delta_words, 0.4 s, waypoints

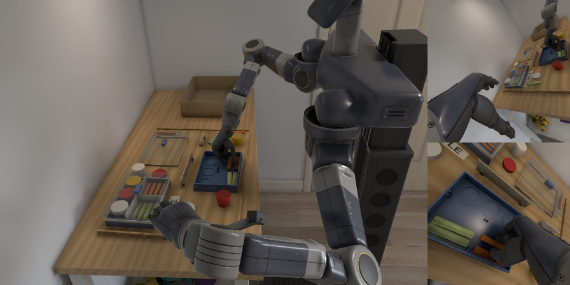R 16 748 1078, 37 93 -6, -90 38 20, 9, tips 15 30 124, 16 64 125, 7 43 69, -10 41 60, -21 39 55. L -101 539 507, -21 91 35, 48 41 -78, 96, tips 15 12 123, 21 -106 124, 4 -106 125, -13 -107 122, -28 -104 102. Base. Camera 788, -3 52 85, 100 6 0

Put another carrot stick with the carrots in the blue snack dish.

R right 9 up 14 near 2 tipright 1 close 1t500501500i500500500m500501504r500499505l500500503 L right 0 B500500500
